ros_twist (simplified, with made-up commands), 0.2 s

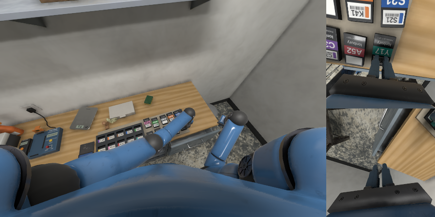R 380 -420 183, 25 -16 -95, 56 83 0, 13. L 442 -192 38, 0 0 -100, 26 -97 0, 13. Base. Camera 98 -3 869, 54 -3 -84, -6 -100 0

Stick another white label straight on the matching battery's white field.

right_twist: {linear: {x: 0.000, y: 0.000, z: 0.000}, angular: {x: 0.00, y: 0.00, z: 0.00}}
right_gripper: {position: 0.013}
left_twist: {linear: {x: 0.000, y: 0.000, z: 0.035}, angular: {x: 0.00, y: 0.00, z: 0.00}}
left_gripper: {position: 0.013}
cmd_vel: {linear: {x: 0.000, y: 0.000}, angular: {z: 0.00}}
